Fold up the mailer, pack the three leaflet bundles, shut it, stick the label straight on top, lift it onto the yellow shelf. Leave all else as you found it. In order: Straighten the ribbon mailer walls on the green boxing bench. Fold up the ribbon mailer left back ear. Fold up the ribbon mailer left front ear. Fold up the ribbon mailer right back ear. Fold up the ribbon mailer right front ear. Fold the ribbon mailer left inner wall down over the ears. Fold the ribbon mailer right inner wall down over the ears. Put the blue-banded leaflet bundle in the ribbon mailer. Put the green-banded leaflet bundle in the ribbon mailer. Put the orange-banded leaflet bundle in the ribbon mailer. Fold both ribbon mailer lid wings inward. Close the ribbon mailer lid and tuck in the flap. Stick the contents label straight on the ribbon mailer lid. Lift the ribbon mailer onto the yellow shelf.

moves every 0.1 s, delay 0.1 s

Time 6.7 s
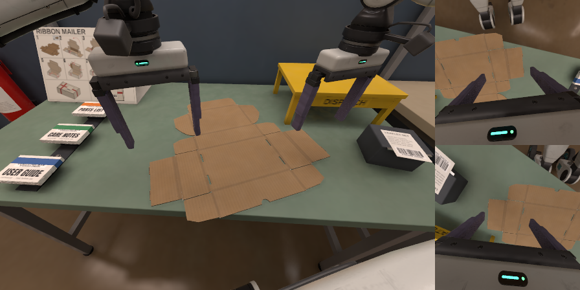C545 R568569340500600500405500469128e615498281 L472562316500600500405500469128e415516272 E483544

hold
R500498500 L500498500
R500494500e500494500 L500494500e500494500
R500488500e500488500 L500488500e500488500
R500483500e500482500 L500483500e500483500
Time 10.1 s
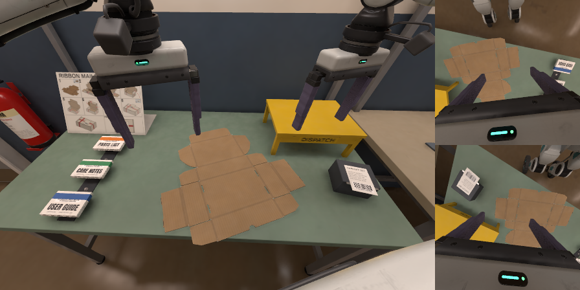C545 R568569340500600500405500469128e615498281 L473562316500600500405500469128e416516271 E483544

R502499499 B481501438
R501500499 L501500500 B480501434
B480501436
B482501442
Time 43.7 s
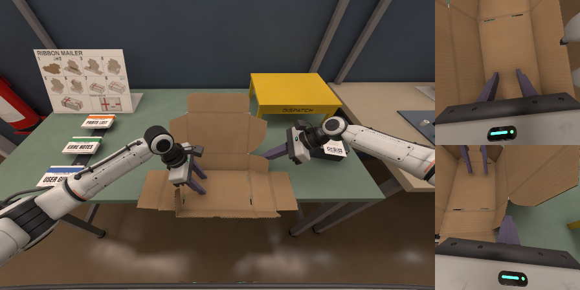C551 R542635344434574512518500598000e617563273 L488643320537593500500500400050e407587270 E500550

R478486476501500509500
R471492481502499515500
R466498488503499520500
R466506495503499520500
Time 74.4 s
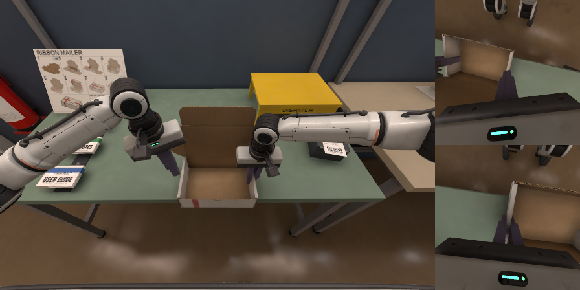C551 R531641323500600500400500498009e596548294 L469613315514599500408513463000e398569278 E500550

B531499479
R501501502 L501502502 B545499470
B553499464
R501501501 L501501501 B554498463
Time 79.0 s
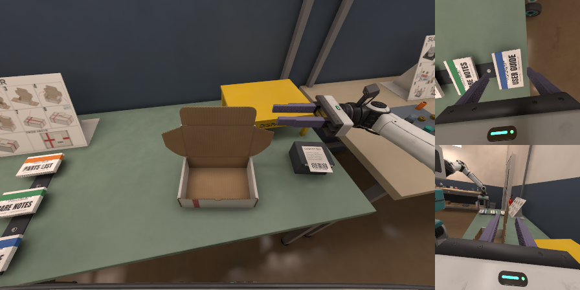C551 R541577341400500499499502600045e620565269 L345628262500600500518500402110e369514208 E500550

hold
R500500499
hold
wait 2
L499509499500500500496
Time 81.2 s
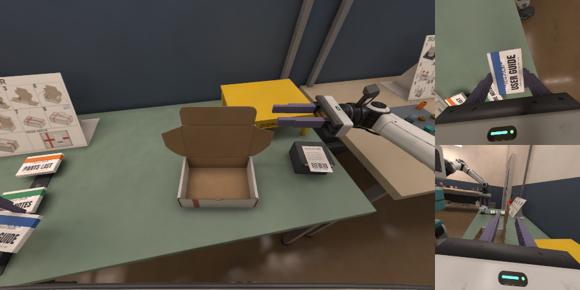C551 R541577341400500499499502600045e620565268 L369618275500600500490500401084e369513208 E500550

L557499529500520500500
L557499530500520500500
L556498530500519499500
L556498530500519499500
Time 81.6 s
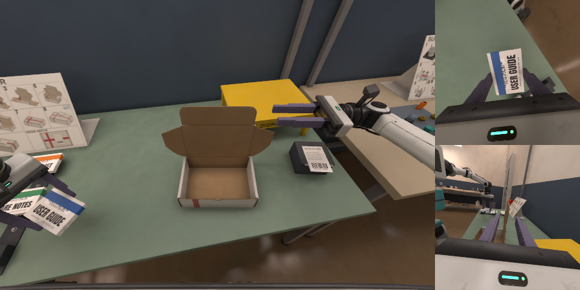C551 R541577341400500499499502600045e620565268 L393618288499600499461499408084e365528220 E500550

L557499530501519499500e510556549
L557499530501519500500
L557498530501520500500
L557499528500520499500
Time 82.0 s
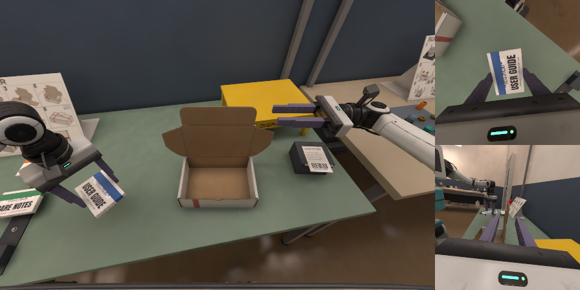C551 R541577341400500499499502600045e620565268 L418617302500600500436500423084e368552241 E500550

L558499526500519499500
L560499522500519500500e538517550
L562500517501519500500e538505547
L563500512501518499500e538496543
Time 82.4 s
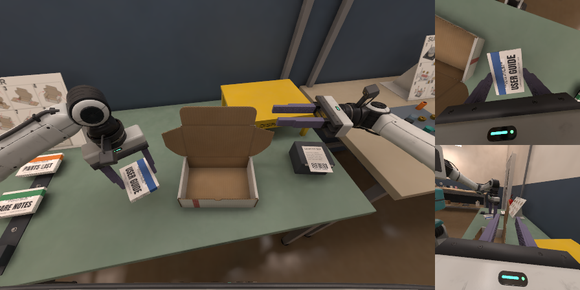C551 R541577341400500499499502600045e620565268 L443617313499600499416499445084e384565265 E500550

L563500508501518499500e540496538
L563500507500518499500e545499534
L564501507500518499500e547493533
L564501507501517499500e549490529
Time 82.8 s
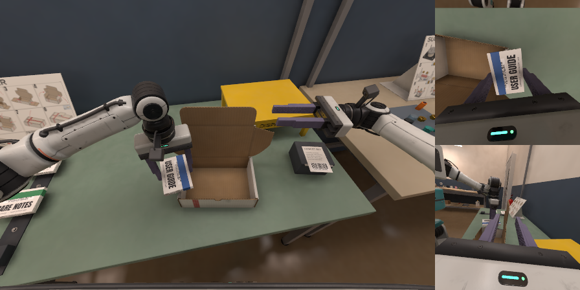C551 R541577341400500499499502600045e620565268 L471617317500600499405499470084e402565283 E500550

L562502506501517499500e551493523
L557508505500516499500
L547513505500513499500
L527510503501507499500
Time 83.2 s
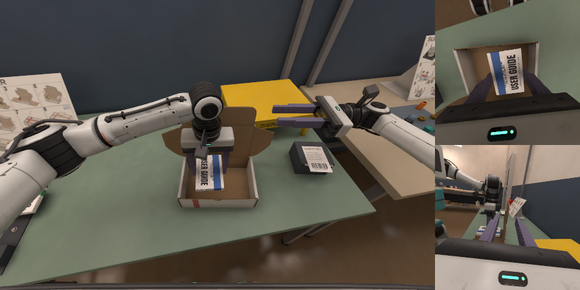C551 R541577341400500499499502600045e620565268 L496620320499600499400499495084e425561294 E500550

hold
L500500500
hold
L500503500
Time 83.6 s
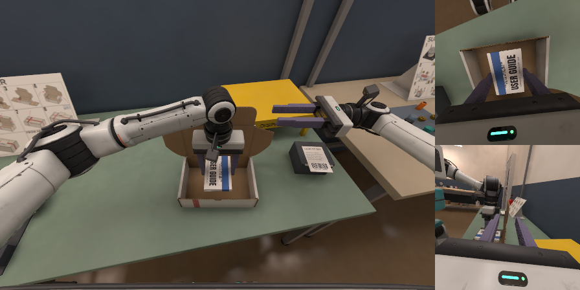C551 R541577341400500499499502600045e620565268 L501621321500600500400500499084e431562295 E500550

L500518500
L500534500500501500500
R500500500 L500540500
L500538500
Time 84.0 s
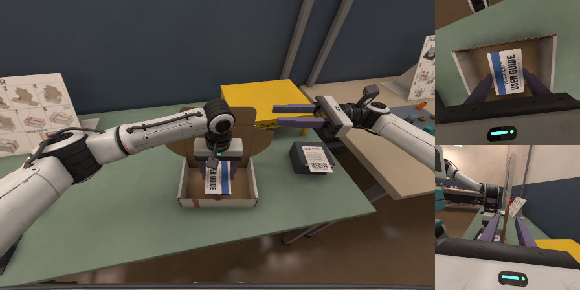C551 R541577341400500499499502600045e620565268 L501631321500600500400500499084e431566294 E500550

L500529500
L500519500500500499522
L500509500
hold
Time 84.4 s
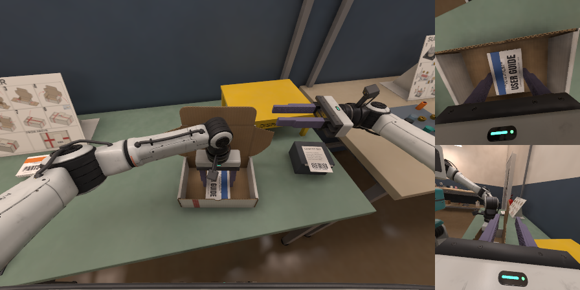C551 R541577341400500499499502600045e620565268 L501643321500600500400500499084e432572291 E500550

L500500500
hold
hold
L500496500
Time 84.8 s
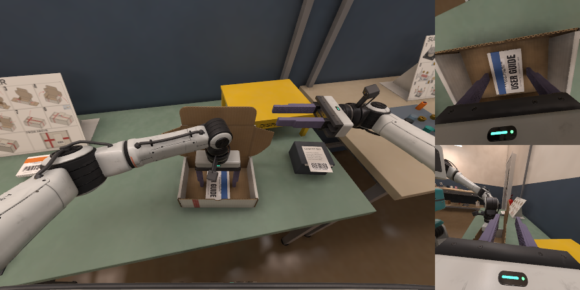C551 R541577341400500499499502600045e620565268 L501643321501600500400501499106e432572291 E500550

L500477500
L500456500e497479510
L500446500
L495448499501499501504
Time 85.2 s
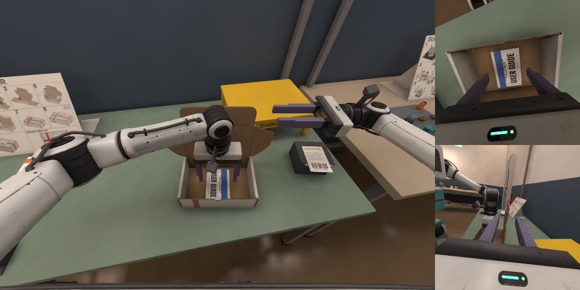C551 R541577341400500499499502600045e620565268 L501630321501600500400501499106e431568293 E500550

L473467497504493502500
L450487495508486503500
L438496494511483504500
L436497494511482504500e448497480
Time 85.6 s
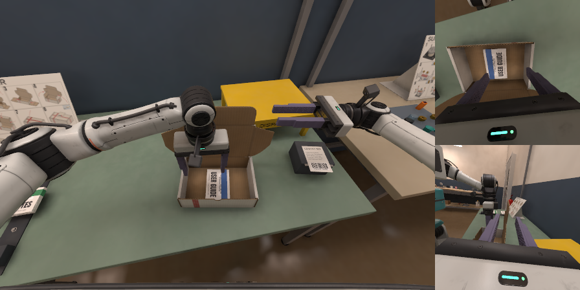C551 R541577341400500499499502600045e620565268 L487618319497600509401498485106e420562293 E500550

L437498494511482504500e450495477
L437498493511482504500e454494474
L437498493511482504500
L437498493510483504500
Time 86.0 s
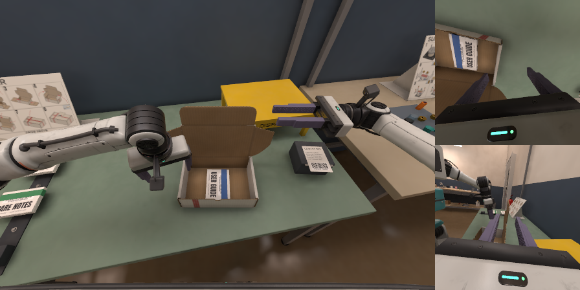C551 R541577341400500499499502600045e620565268 L459616316487596525409498459110e398560282 E500550

L437498493509482504500
L438498493507481504500
L438499493503481503500
L438500493500480501500
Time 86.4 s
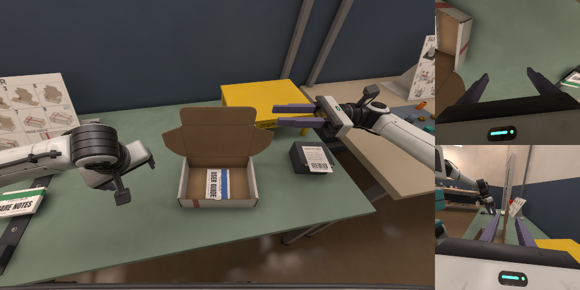C551 R541577341400500499499502600045e620565268 L432615312475592531423501436110e381557266 E500550

L438501493500479500500e475481462
L438501492500480501500e479479464
L438501492499480501500
L438500492499480500500
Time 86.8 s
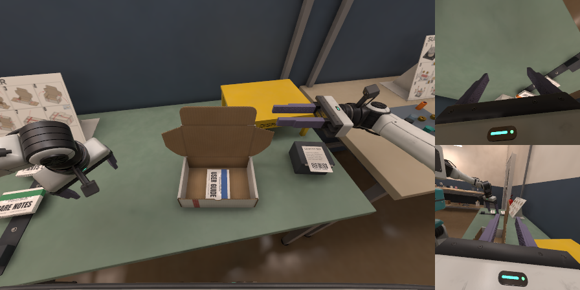C551 R541577341400500499499502600045e620565268 L405616309466591522446500416110e370549249 E500550

L438500492500480500500
L438501492500480501500
L438501493500480501500
R500500500 L438501493500480500500
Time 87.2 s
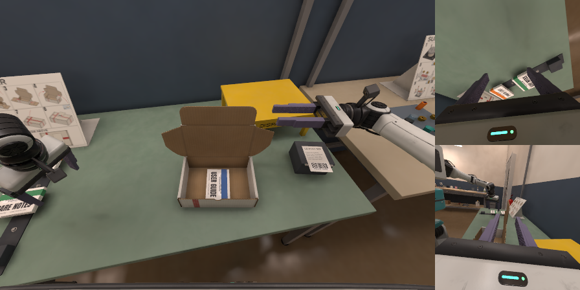C551 R541577341400500499499502600045e620565268 L377616305461592510475500403110e365543236 E500550

L438501492500480500500
L439501492500480501500
L443503493500480501500
L450508494501482501500
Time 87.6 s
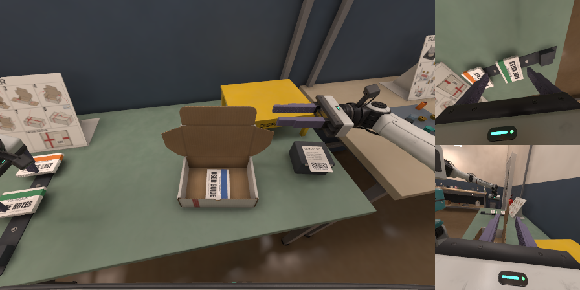C551 R541577341400500499499502600045e620565268 L350617301460592497505499400110e365539230 E500550

L468521496501489501500
L485530498
L496522500
hold
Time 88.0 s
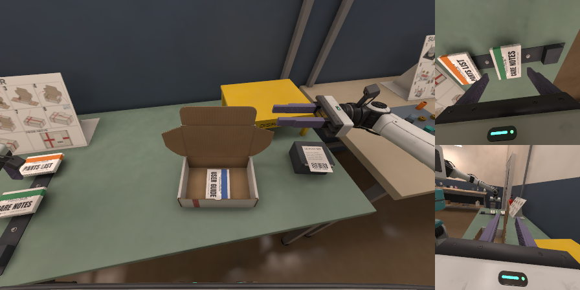C551 R541577341400500499499502600045e620565268 L338626299460591492519500402110e365542232 E500550

hold
hold
L500509499500500500496
L499518499
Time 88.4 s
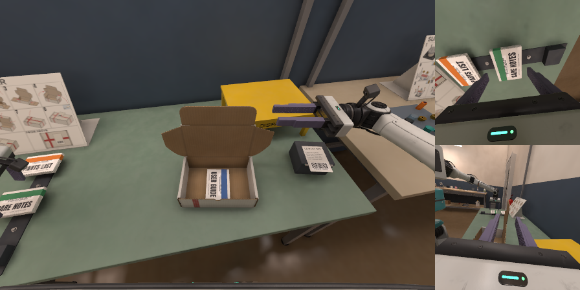C551 R541577341400500499499502600045e620565268 L338627299460591493519500402110e365542233 E500550

L499521499500501500500
L499518499
L500511499500500500460
L500504500500500500460
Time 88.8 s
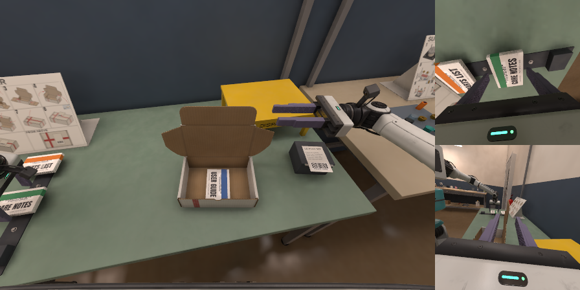C551 R541577341400500499499502600045e620565268 L338635298460591492518500402095e365544234 E500550

L500500500500500500460
L500498500500500500490
L500484500500500500490
L502468501500501500490
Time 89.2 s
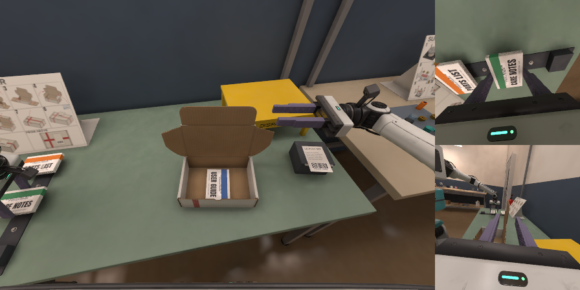C551 R541577341400500499499502600045e620565268 L338634298460591492518500402084e366545234 E500550

L510459502500503500500
L520461502500506500500
L537475505500512500500
L553490507499517500500
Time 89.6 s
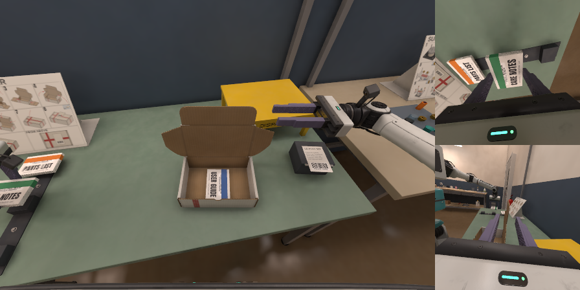C551 R541577341400500499499502600045e620565268 L344618299459591496511501401084e365540230 E500550

L560497508499519500500
L561499508500520499500
L562499508500520499500e502506514
L562499508500520499500e504508519
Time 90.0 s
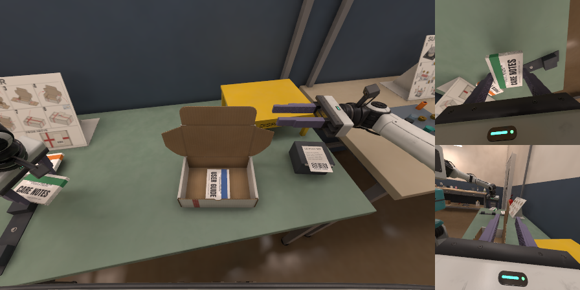C551 R541577341400500499499502600045e620565268 L370617303460591508482500402084e365541231 E500550

L562498509500520500500e506513524
L562499508499520500500e508514529
L562499508499519499500e510516531
L561498508500519499500e514518533
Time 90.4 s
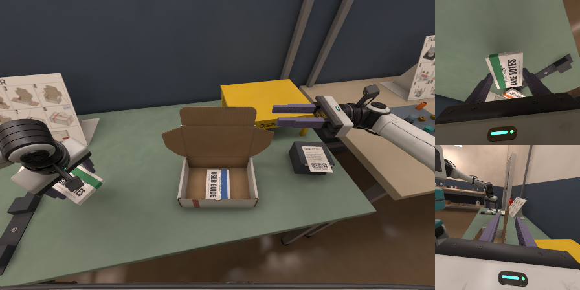C551 R541577341400500499499502600045e620565268 L397616307464591519453500412084e367546241 E500550

L561499507500520500500e518518536
L562499508500520500500
L562499508500520499500
L561499508500520499500
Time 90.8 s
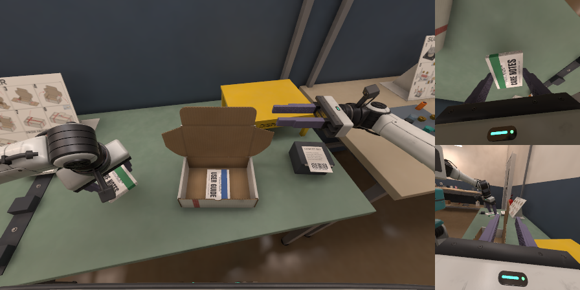C551 R541577341400500499499502600045e620565268 L424616311471591529429500430084e375554257 E500550

L562499507500519500500
L562500507500518500500e537511538
L562500507500518499500e539508534
L562501507500518499500e540507530
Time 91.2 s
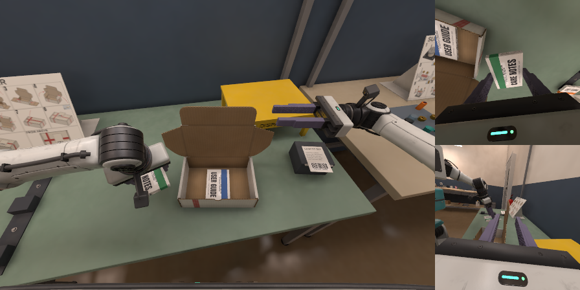C551 R541577341400500499499502600045e620565268 L451616315480591535412499452084e389560274 E500550

L562501506500517499500e543507527
L562501506501517499500e543504524
L562501506501518499500e543503520
L560502506500517499500e543501517
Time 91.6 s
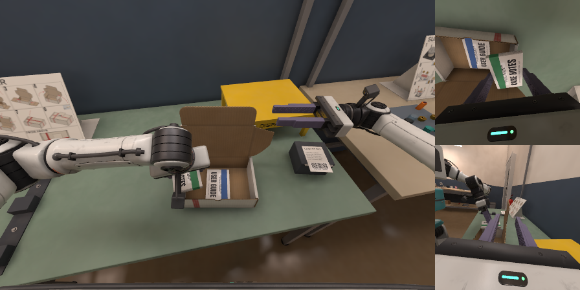C551 R541577341400500499499502600045e620565268 L479616318490591540403500477084e408563287 E500550

L554508505500515499500e538502512
L545513505500513499500
L526509503500508499500
L508503501
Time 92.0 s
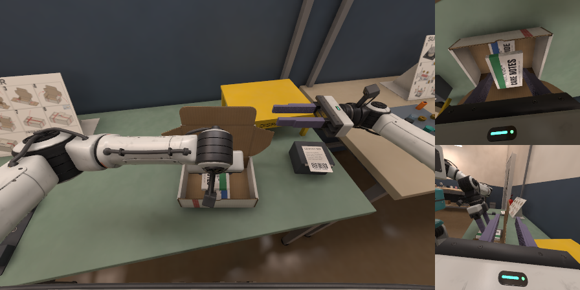C551 R541577341400500499499502600045e620565268 L500620321499592540400500498084e425564293 E500550

hold
hold
hold
hold
L500516499
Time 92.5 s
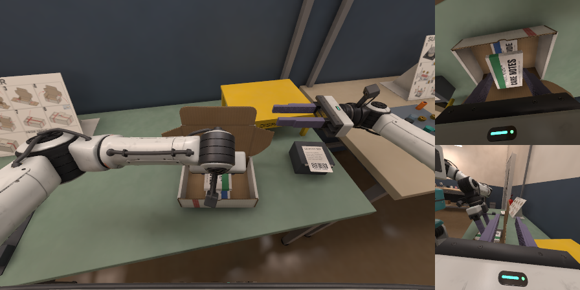C551 R541577341400500499499502600045e620565268 L501620321500592540400500499084e426565293 E500550

L500531499
L500535500
L500531500
L500524499e501507496
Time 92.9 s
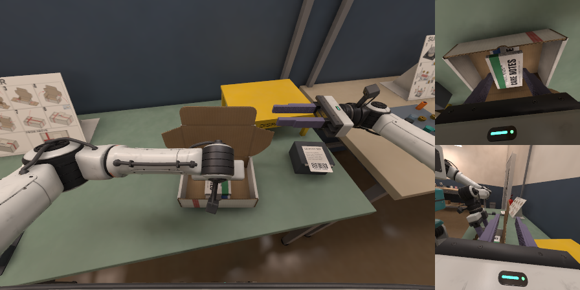C551 R541577341400500499499502600045e620565268 L501631321500592540400500499084e426570291 E500550

L500516499501500500522
L500507500
hold
hold
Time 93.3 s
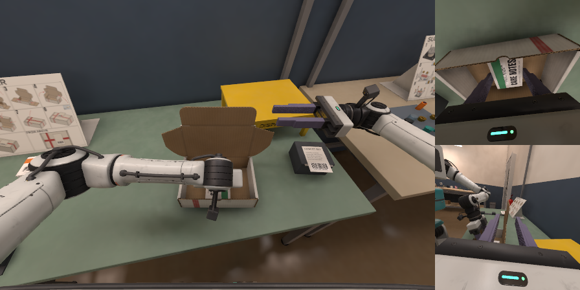C551 R541577341400500499499502600045e620565268 L501639320500591541400500499084e426572290 E500550

L500500500
hold
L500497500
L500480500
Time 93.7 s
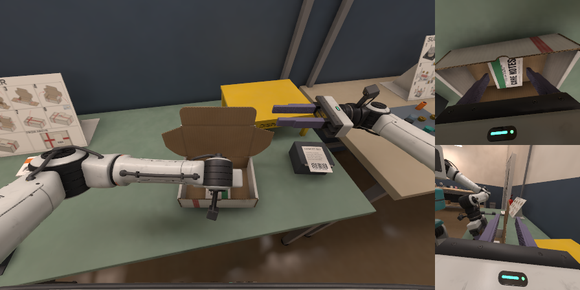C551 R541577341400500499499502600045e620565268 L501639321500591541400500499106e426572290 E500550

L499462500
L500453500
L495456500499498500504e499479509
L472472497499492500500e482487501
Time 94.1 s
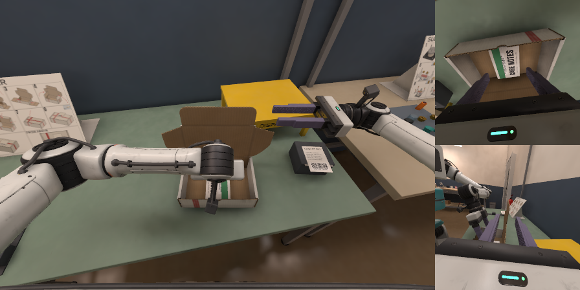C551 R541577341400500499499502600045e620565268 L501625321500591541400501499106e426567292 E500550

L447489495500485501500e463495492
L435498494500482501500
L434499494500481500500
L434499493500481500500
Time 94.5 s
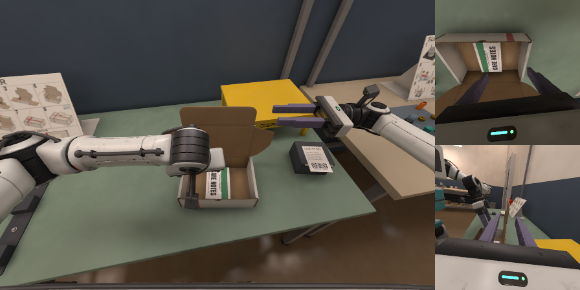C551 R541577341400500499499502600045e620565268 L482617318493591540402500481110e413563289 E500550

L434498493500481501500e454493474
L433499494499481501500e456489471
L434498496499481501500e459488468
L435499500499481501500e462487466
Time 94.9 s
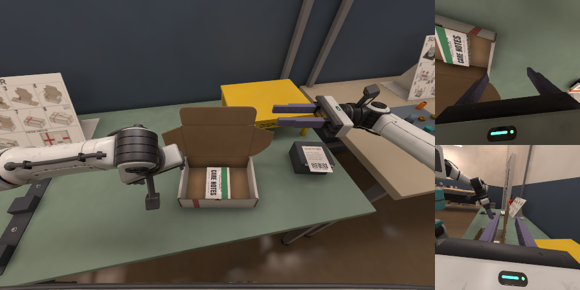C551 R541577341400500499499502600045e620565268 L454616315482591536411501454110e392561277 E500550

L435500504500481501500e467486466
L435501508500481501500e472486467
L436500511500480500500e478486471
L436500514500480500500e483488475
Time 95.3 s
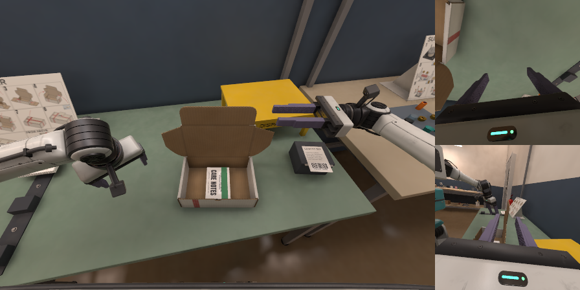C551 R541577341400500499499502600045e620565268 L425616316472591529428500431110e377555261 E500550

L436501515500481501500e487489480
L436501515500481501500
L437500515500480500500
L436500515500480500500
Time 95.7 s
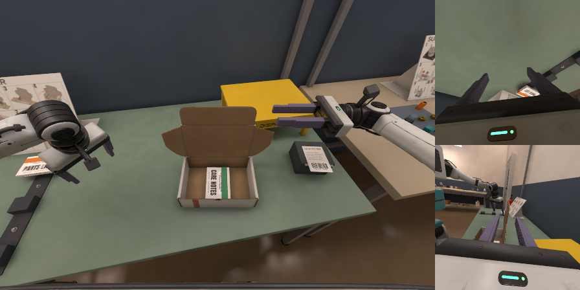C551 R541577341400500499499502600045e620565268 L397616322465592519451500413110e371550252 E500550

L436501515501481501500
L436501515501481501500
L437500515501481501500
L437500516500481501500e508500516
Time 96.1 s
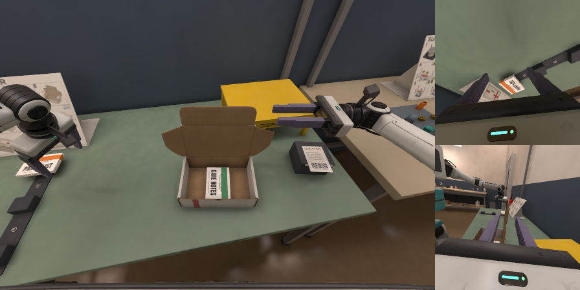C551 R541577341400500499499502600045e620565268 L368616328461592508480500402110e371549251 E500550

L438501516500481501500e513501524
L447502514501483501500e515502527
L456504512501486501500e518502529
L464508510501489502500e520503530
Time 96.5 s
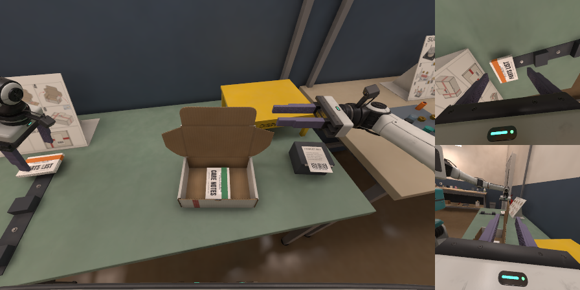C551 R541577341400500499499502600045e620565268 L342617333461592496508499400110e376550261 E500550

L478522507500494502500e519506522
L490530504e514511513
L497520502
hold
